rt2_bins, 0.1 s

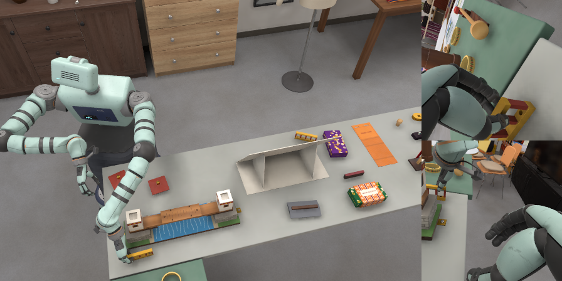R 496 88 138, 11 49 -87, 99 -14 5, 42, tips 13 12 104, 17 66 105, 3 67 105. L 740 286 48, -11 29 -95, -93 -36 0, 8, tips 14 -29 103, 19 -49 105, 4 -50 104. Base. Camera 1240 662 1445, -63 -6 -78, -10 99 0

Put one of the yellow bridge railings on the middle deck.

0 128 128 128 128 128 128 122 128 128 128 128 128 128 128 128 128 128 128 132 128 128 128 255 128 128 128 128 128 128 128 128 128 128 128 128
